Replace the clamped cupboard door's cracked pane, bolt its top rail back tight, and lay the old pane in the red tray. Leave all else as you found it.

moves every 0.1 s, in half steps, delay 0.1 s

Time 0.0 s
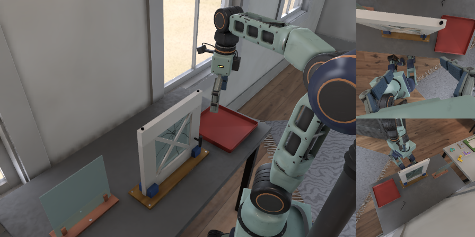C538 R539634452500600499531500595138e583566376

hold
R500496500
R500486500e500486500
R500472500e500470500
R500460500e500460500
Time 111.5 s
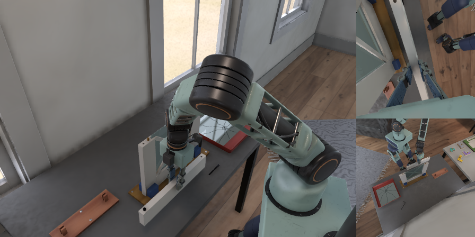C538 R503687409500600500577500437021e527556348

R500392500e564458476
R498392500e563464478
R498392500500498500500e561470481
R498394502e554474484
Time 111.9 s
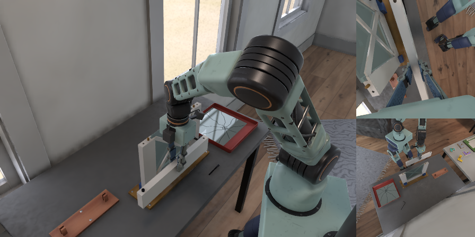C538 R504663409500600500577500437021e541547343

R499396506e543480491
R496402529
R493418553
R491446582
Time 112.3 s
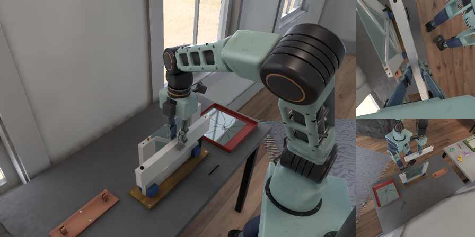C538 R503642413500600500578500437021e547543344

R491474598
R489490609
R488496607
R490498605e444526572
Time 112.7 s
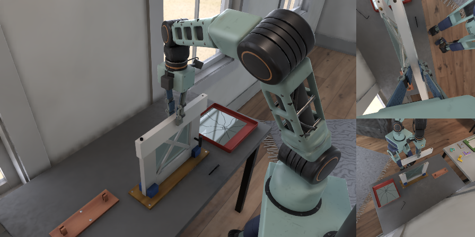C538 R501636435501600499578499437021e537545361

R493502598
R493518571
R496532540
R497532515
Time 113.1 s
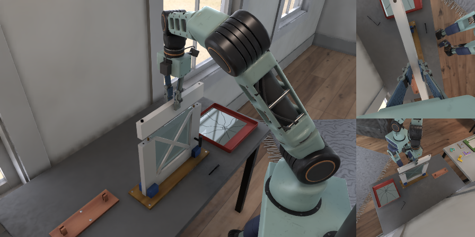C538 R499639453500600499578499437021e527550374

R498526502
R500512498
hold
hold
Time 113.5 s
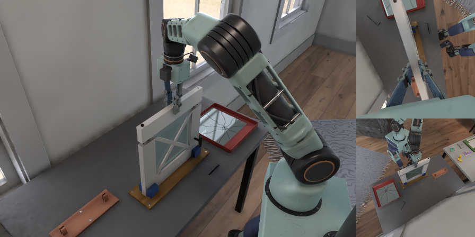C538 R499644454500600500578500437021e526551374

hold
R500500500
R500502500500502500500
R500506500
R502506498
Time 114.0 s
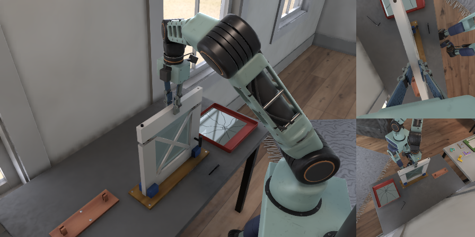C538 R499645454500600500577500436021e526552374

R502504498
hold
R502502498
R503500497
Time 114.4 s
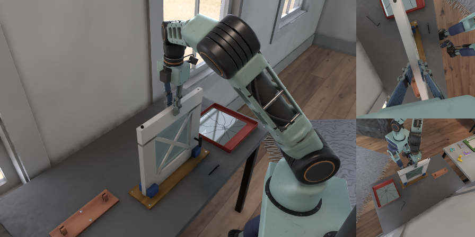C538 R499646454500600500577500437021e526552374

R505498497
hold
hold
R502498500
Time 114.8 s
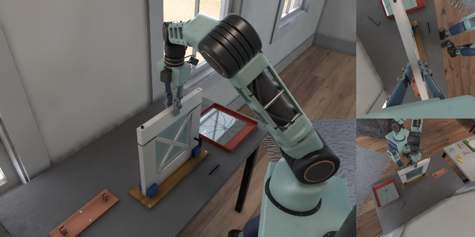C538 R499646454499600501577501437021e527551373

R500500500498500498510
R500500500498500498508
hold
hold
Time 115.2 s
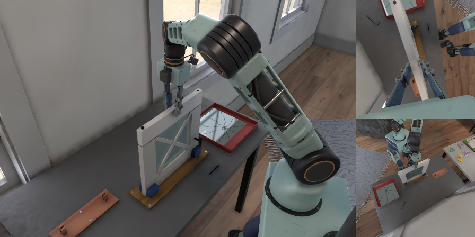C538 R499646454500600500577500437029e526552374

hold
hold
R500492500
R500480500
R500464500
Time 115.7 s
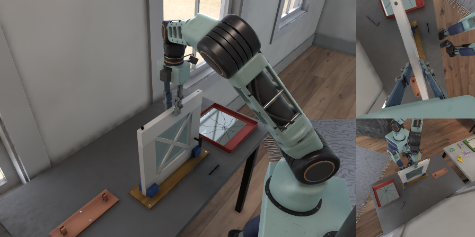C538 R499644454500600500577500437029e527551374

R495452495
R475462471e509494474
R456482446e501500459
R442496431e500504453
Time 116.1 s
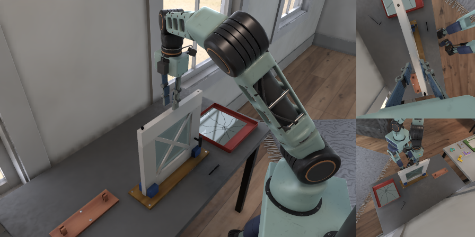C538 R494636448500600500577500437029e529550369

R442502429500500500497e498506455
R444504428e498508455
R444504430
R452504441
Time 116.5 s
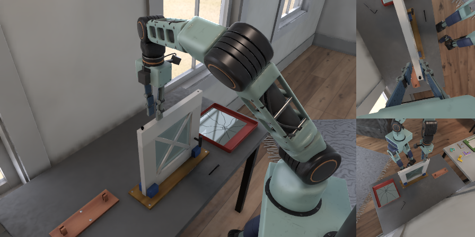C538 R482637432500600500577500437026e528551359

R463504453
R474502467
R484502481
R492502491
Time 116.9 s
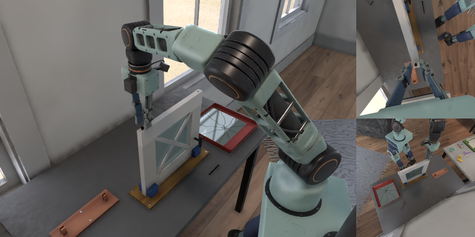C538 R476637424500600500577500437026e528552355

hold
hold
hold
R500506502500498500494
R500512502500498500491
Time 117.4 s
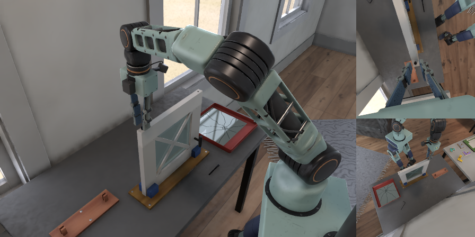C538 R475638424500600500578500437026e528552355

R500516500500500500500
R500516498
R494510489
R488502482
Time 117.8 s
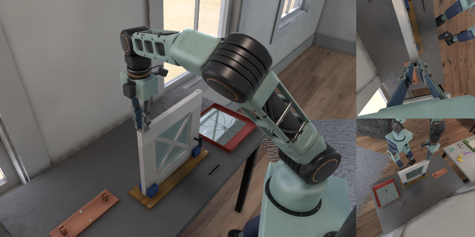C538 R475641423500600500578500437017e527553355

R496500480
R508500488
R517500504
R528500514
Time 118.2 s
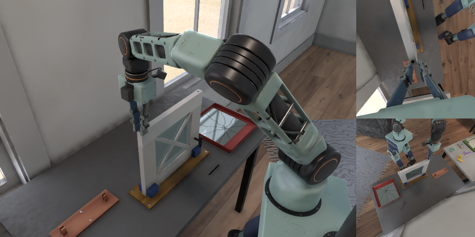C538 R474641421499600500578501438019e529552353

R537500527
R533498530e494500511
R509498525
R483498514
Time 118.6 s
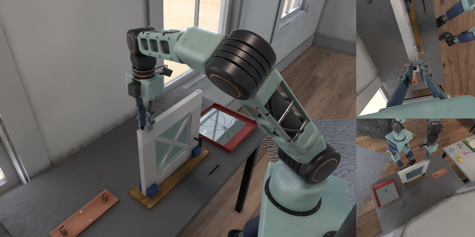C538 R478641426499600500578501437017e528552356

R467500501
R468502486
R466500477
R470500474
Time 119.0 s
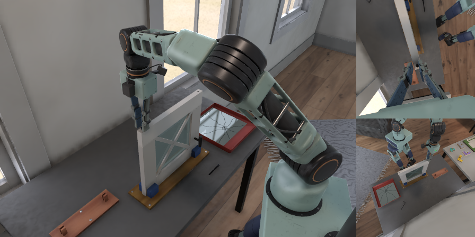C538 R474641424501600499578499437019e525555356

R493500479
R517500486
R535498501
R532498514
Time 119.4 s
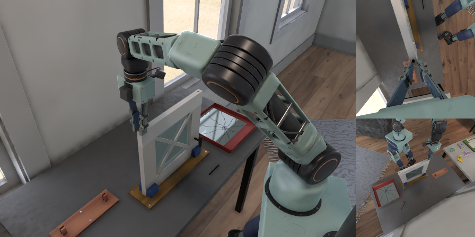C538 R474641421499600500578501437019e528552353

R534500525
R531500528
R509498523
R483498516e474520512
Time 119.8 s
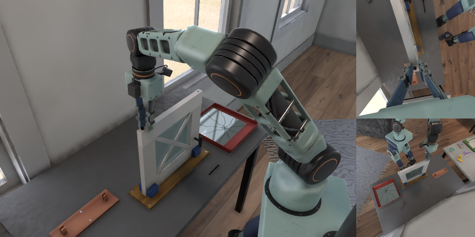C538 R478641426499600500578500437017e528552357

R467500501
R468502484
R466504475
R467502470
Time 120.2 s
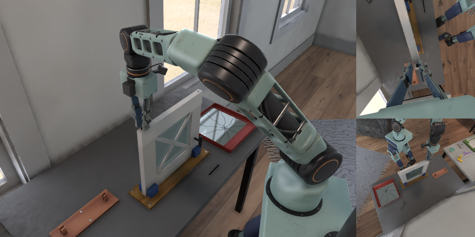C538 R474640424502600500578499437019e525555356

R491502475
R517504484
R535500501
R530498514
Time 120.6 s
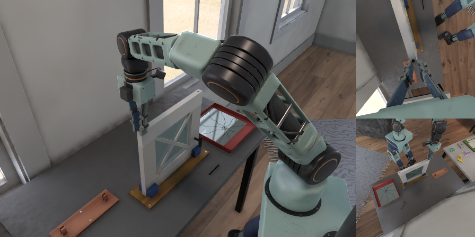C538 R474641421499600500578501438019e528552353

R535498527
R533498528
R509498523
R483498516
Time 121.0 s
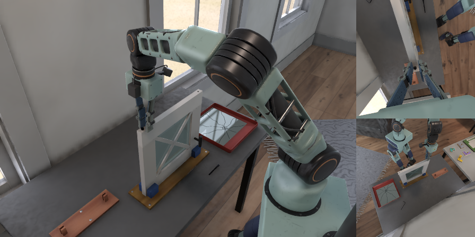C538 R478641426499600500578501437017e528552357

R467500501
R468502484
R463502473e490512484
R467502470
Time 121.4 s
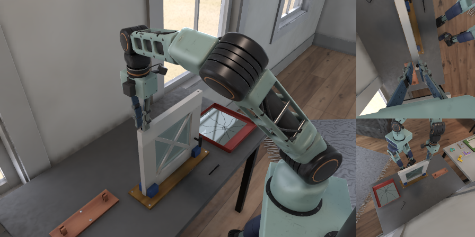C538 R474641424502600500578498437019e525555356

R490502473
R517500484
R533498499
R530498514
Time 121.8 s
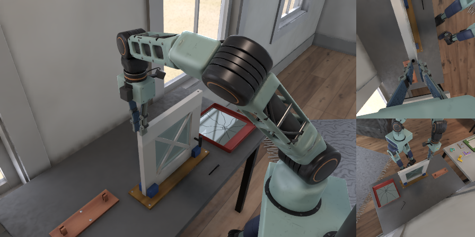C538 R475641421499600500578501437019e528552353

R534502525
R535500531
R519500522
R501500514
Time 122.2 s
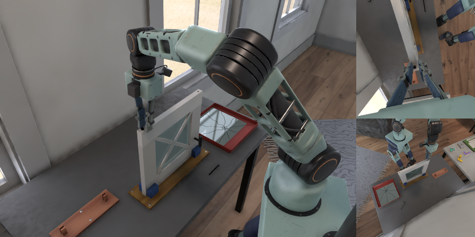C538 R478641426499600500578501437018e529551356

R485500497
R478500482
R486502483
hold
